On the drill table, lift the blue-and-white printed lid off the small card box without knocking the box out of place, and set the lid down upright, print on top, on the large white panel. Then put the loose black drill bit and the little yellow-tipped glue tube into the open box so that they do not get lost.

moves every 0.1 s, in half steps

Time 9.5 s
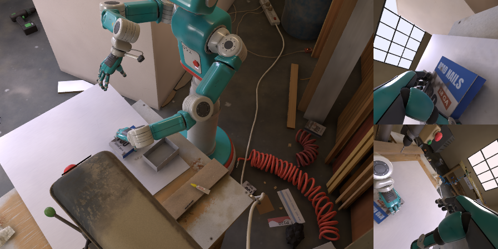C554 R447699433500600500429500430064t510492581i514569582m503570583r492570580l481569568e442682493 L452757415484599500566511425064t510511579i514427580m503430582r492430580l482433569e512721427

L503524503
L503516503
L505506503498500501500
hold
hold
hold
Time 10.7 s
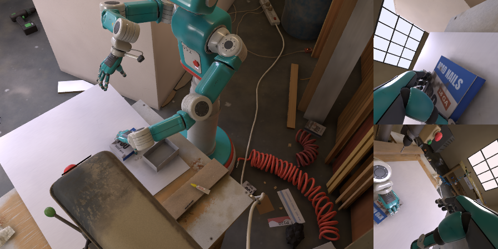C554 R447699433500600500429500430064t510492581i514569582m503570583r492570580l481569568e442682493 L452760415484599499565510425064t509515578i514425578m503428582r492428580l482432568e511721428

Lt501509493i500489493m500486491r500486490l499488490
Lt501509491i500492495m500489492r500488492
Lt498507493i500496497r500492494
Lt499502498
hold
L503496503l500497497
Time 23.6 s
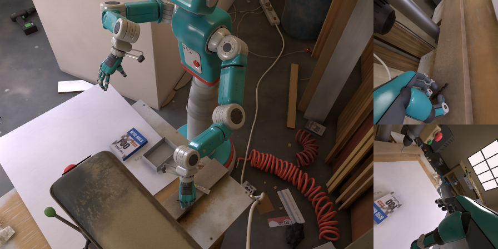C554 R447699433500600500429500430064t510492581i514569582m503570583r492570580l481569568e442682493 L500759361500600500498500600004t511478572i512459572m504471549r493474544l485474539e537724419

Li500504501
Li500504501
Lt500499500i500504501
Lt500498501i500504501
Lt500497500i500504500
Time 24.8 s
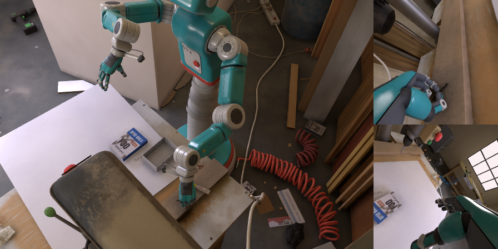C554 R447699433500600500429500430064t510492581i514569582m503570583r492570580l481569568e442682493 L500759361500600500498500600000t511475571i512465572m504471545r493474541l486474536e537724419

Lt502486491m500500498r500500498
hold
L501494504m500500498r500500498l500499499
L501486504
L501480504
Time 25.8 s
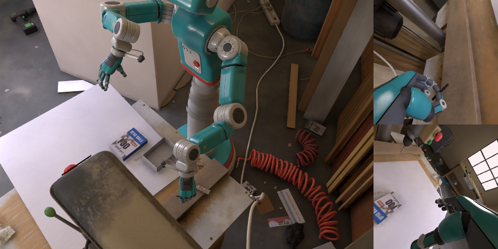C554 R447699433500600500429500430064t510492581i514569582m503570583r492570580l481569568e442682493 L500751361500600501498499600000t511475572i512465572m504470542r493473537l485472534e538722418

hold
hold
L491490528500522500500
L484482551500546500500
L481480562500556500500
L477482565500558500500
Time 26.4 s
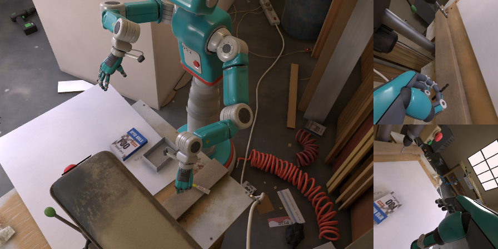C554 R447699433500600500429500430064t510492581i514569582m503570583r492570580l481569568e442682493 L497749369501600500525499597000t511475572i512465572m504470542r493473537l485472534e544724419

L475484566500560500500e530498502
L477488565501560502500
L478492567501558502500
L476496567500558500500
L476500567500558500500
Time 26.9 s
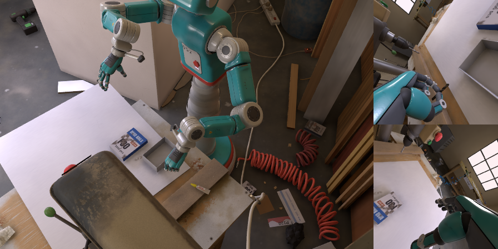C554 R447699433500600500429500430064t510492581i514569582m503570583r492570580l481569568e442682493 L490746386501600500572500570000t511475572i512465572m504470542r493473537l485472534e551723420

L477502565500558500500
L477506565500560500500
L477510565500558500500
L480512558501552502500
L483510549501544502500
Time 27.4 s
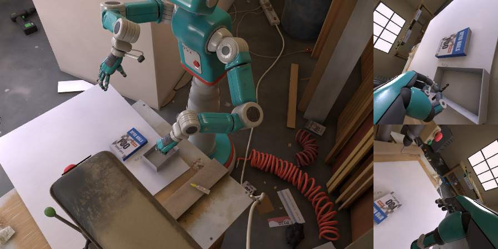C554 R447699433500600500429500430064t510492581i514569582m503570583r492570580l481569568e442682493 L484749402500600500597500524000t511475572i512465572m504470542r493473537l485472534e551725421

L491506532500528500500
hold
hold
hold
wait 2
L500500500
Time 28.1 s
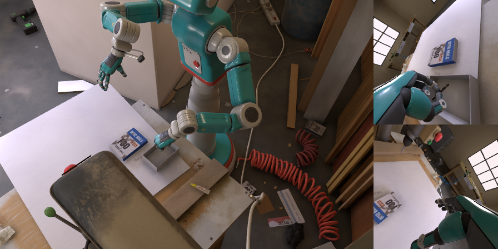C554 R447699433500600500429500430064t510492581i514569582m503570583r492570580l481569568e442682493 L483750406500600500599500512000t511475572i512465572m504470542r493473537l485472534e551725421

hold
hold
hold
L501518504
L501536504
L501540504
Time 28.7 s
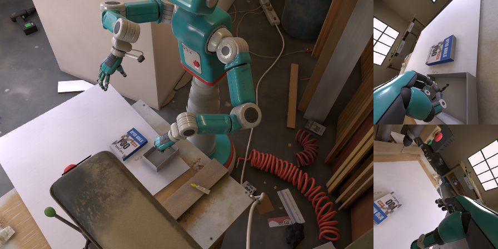C554 R447699433500600500429500430064t510492581i514569582m503570583r492570580l481569568e442682493 L483754406500600500599500512000t511475572i512465572m504470542r493473537l485472534e551727422

L501534502
L501528502
L501520504
L501510504
hold
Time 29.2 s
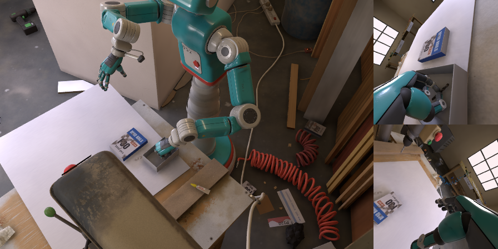C554 R447699433500600500429500430064t510492581i514569582m503570583r492570580l481569568e442682493 L483761406500600500599500512000t511475572i512465572m504470542r493473537l485472534e551729424

hold
hold
Lt501492496i501507495
Lt500500501i500501500
Lt500503500i499498500
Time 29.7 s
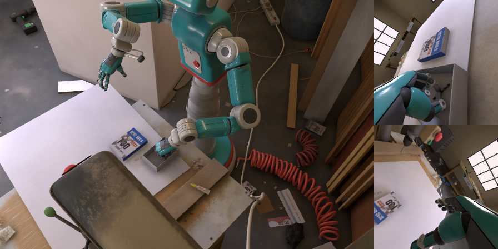C554 R447699433500600500429500430064t510492581i514569582m503570583r492570580l481569568e442682493 L483761406500600500599500512000t511475572i513465573m504470542r493473537l485472534e551729424

Lt500504500i498496500
hold
Li499496500m500501503r500500502l500501502
Lm500500504
Lm500500504r500501505l500501503
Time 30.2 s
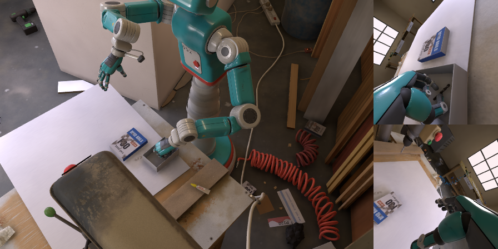C554 R447699433500600500429500430064t510492581i514569582m503570583r492570580l481569568e442682493 L483761406500600500599500512004t511479572i512460573m504471545r493473539l485473535e551729424

L501490502t501500500m500500504l501502502
L501478502m500500501r500500504l501501503
L501464504m500500501
L501450504m500500501
L501446502m500501502l500500501
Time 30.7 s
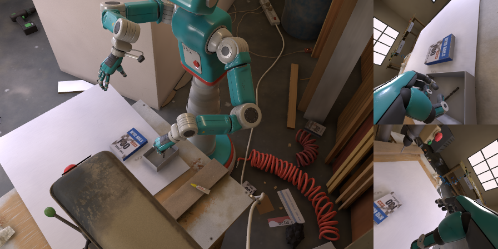C554 R447699433500600500429500430064t510492581i514569582m503570583r492570580l481569568e442682493 L483752406500600500599500512004t512479572i512459573m504471547r494473543l486474539e551727422

L501452502
L501468504m500500501
L501484504
hold
L501498502
hold
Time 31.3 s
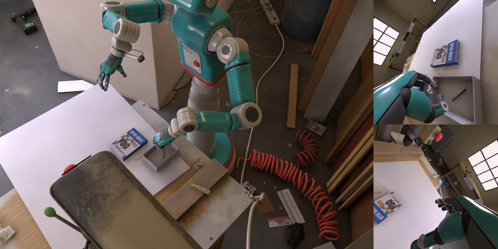C554 R447699433500600500429500430064t510492581i514569582m503570583r492570580l481569568e442682493 L483747406500600500599500512004t512479572i512459573m504471549r494473544l486474539e550724420

Lt500500501i500499502m500500501
Lt500505506i499493507m499500508
Lt499515510i501483510m499491523
Lt499524509i502477508m498472531
Lt499523504i502480503m500462525
Lt499515500i504488499m501469511
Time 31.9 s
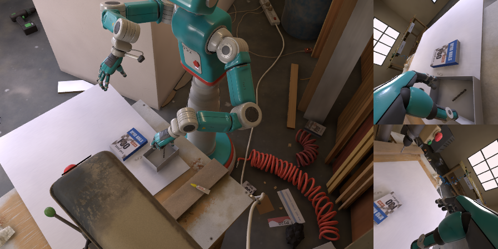C554 R447699433500600500429500430064t510492581i514569582m503570583r492570580l481569568e442682493 L483747406500600500599500512055t511503582i513433583m503442583r494473544l486474539e550724420

Lt499507499m501481502
Lt500503499
hold
L508496493500492500500t500487501i500510500m500511500
L526492476500476500500t500485501
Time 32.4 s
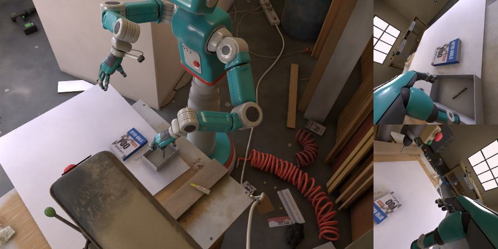C554 R447699433500600500429500430064t510492581i514569582m503570583r492570580l481569568e442682493 L484746404500600500599500516055t510501582i516437584m504436583r494473544l486474539e551724420

L540488459500460500500i500511499m500511499
L550488450500450500500t500491499i500509499m500511499
L555490446500448500500t500498500i500502500m500503500
L555494444500448500500t501487498i500508500m500508499r500500499l500500499
L555498444500446500500t500498500i500501500m500501500r500501500l500499500
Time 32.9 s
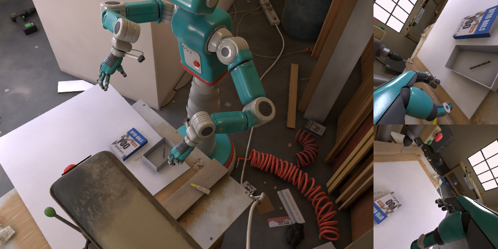C554 R447699433500600500429500430064t510492581i514569582m503570583r492570580l481569568e442682493 L498744390500600501581500558028t510486582i516449583m504448582r494473543l486474539e560720421

L555500444500446500500t500488498i500506500m500506499r500500499l500500499
L555504444500448500500t499502500i500502500m500502500r500500501l500500501
L553506447499450498500t500492498i500505499m500504499r500499500l501500500
L547508455498454499500t500505501i500500501m500500501r500500501l500500501
L539508463498462501500i500499500
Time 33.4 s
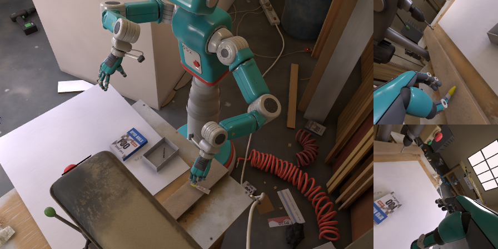C554 R447699433500600500429500430064t510492581i514569582m503570583r492570580l481569568e442682493 L511746376500600500547500588021t510483581i516452583m504452582r494473544l486474539e564718422

L526506476500474500500
L512502492
hold
L501498504
hold
L500506500
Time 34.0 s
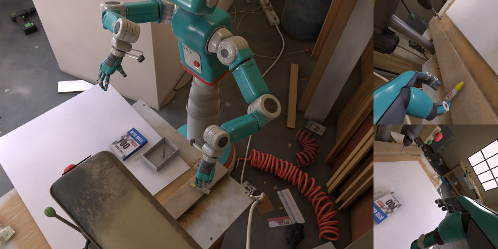C554 R447699433500600500429500430064t510492581i514569582m503570583r492570580l481569568e442682493 L514747373500600501540500592026t510487582i516451582m504451583r494474544l486474540e564718422

L499522496498504501500
L499532496498508501500
L499532498
L500526500499504498500
L501520502
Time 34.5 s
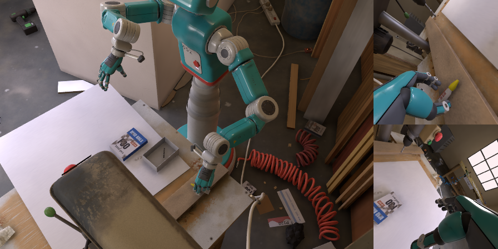C554 R447699433500600500429500430064t510492581i514569582m503570583r492570580l481569568e442682493 L513754372500600500543500590026t510487582i516451582m504451583r494474544l486474540e563721423

L499512504
hold
L501500504
hold
hold
Lt500495500i500504500m500505500
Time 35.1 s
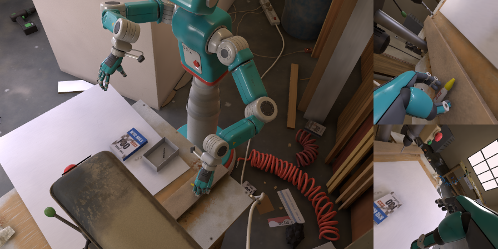C554 R447699433500600500429500430064t510492581i514569582m503570583r492570580l481569568e442682493 L513756372501600500544500590026t510487582i516451582m504451583r494474544l486474540e562721423

hold
Lt500495500i500504500m500505500
Lt500495500i500504500m500505500
Li500504500m500505500
Lt500496500i500504500m500505500
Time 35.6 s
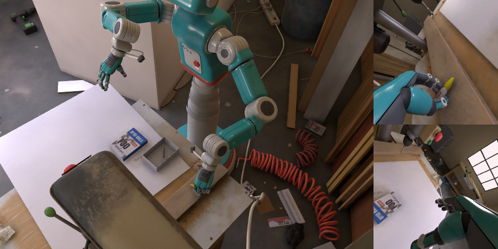C554 R447699433500600500429500430064t510492581i514569582m503570583r492570580l481569568e442682493 L513756372501600500544500590013t510481582i516458583m504459583r494474544l486474540e562721423

Li500504500m500506500
Lt500500499i500504500m500500499
Lt500495499i500501500m500502499
Lt501488497i499502499m500504498r500500498l500500499
Lt501485496i499503499m500506498l501500498
Lt501487496i499504498
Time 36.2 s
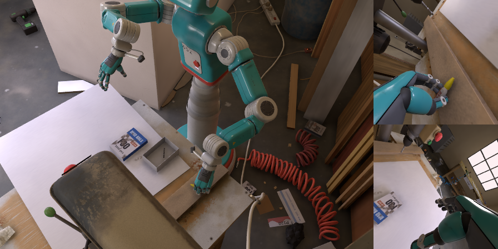C554 R447699433500600500429500430064t510492581i514569582m503570583r492570580l481569568e442682493 L513756372501600500544500590010t510479582i515459583m504460583r494473543l486474539e562721423

Li499506498m500507497r500500498
Ll500500498
L501494502r500500498
L501488502
L501482504
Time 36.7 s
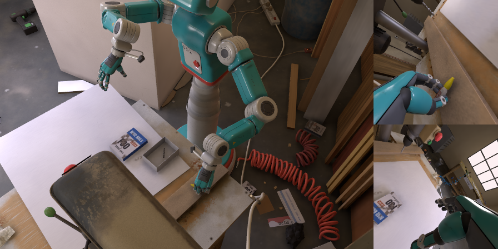C554 R447699433500600500429500430064t510492581i514569582m503570583r492570580l481569568e442682493 L513755371501600500544500590010t510479582i515459583m504460583r494474540l486474536e562721423

L501480504r500500498l500500498
L501474504
L501466504
L501470504
L501484504
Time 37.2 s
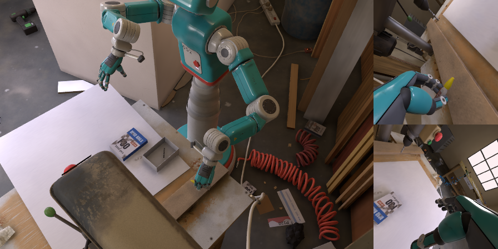C554 R447699433500600500429500430064t510492581i514569582m503570583r492570580l481569568e442682493 L513748372501600500544500590010t510479582i515459583m504460583r494474538l486474534e563718422

hold
hold
L481492520500520500500
L459486539501540502500
L446484549501552502500
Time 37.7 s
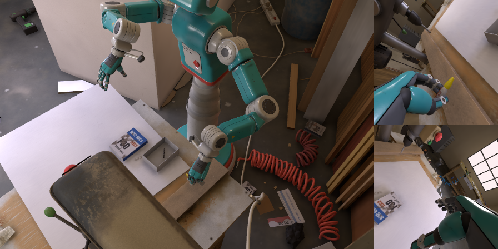C554 R447699433500600500429500430064t510492581i514569582m503570583r492570580l481569568e442682493 L508747376500600500560500580010t510479582i515459583m504460583r494474538l486474534e563718422

L442486552498556501500
L443488554498558501500
L441492555500558500500
L440496553500558500500
L440500553500558500500
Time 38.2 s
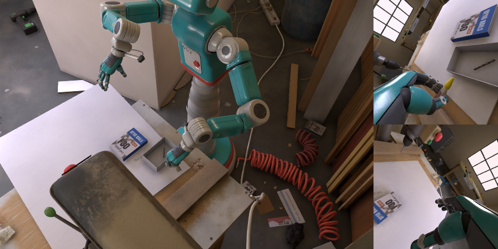C554 R447699433500600500429500430064t510492581i514569582m503570583r492570580l481569568e442682493 L491745389500600500593500538010t510479582i515459583m504460583r494474538l486474534e555721420

L441504555500556500500
L443506554500554500500
L451508546500548500500
L461508537501540502500
L478504523501522502500
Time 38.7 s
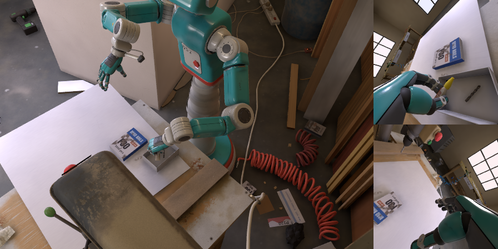C554 R447699433500600500429500430064t510492581i514569582m503570583r492570580l481569568e442682493 L478747401499600500600501495010t510479582i515459583m504460583r494474538l486474534e544724419

L495500510500508500500
hold
hold
L501518502500498500500
L500538500
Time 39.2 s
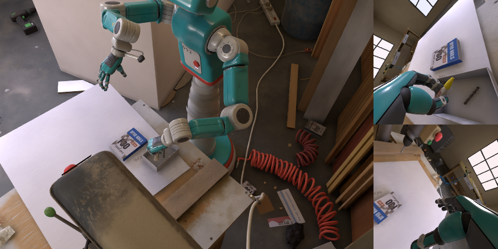C554 R447699433500600500429500430064t510492581i514569582m503570583r492570580l481569568e442682493 L478749401499600500600501494010t510479582i515459583m504460583r494474538l486474534e543724419

L500542500499498498500
L501536502
L501526504
L501520504
hold
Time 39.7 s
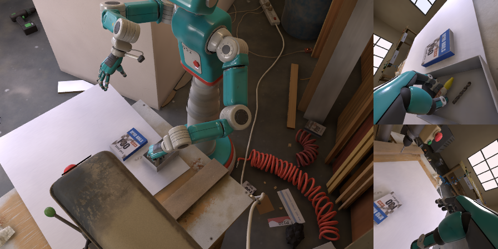C554 R447699433500600500429500430064t510492581i514569582m503570583r492570580l481569568e442682493 L478758400500600500600500495010t510479582i515459583m504460583r494474538l486474534e543727421

hold
L501498504
hold
Lt500491498i500504499m499505498l500499500
Lt500497499i500501499m500502499l500499500
Lt500501500i500499500m500499500l500501500
Lt500503500i500497500m501497500l500501500
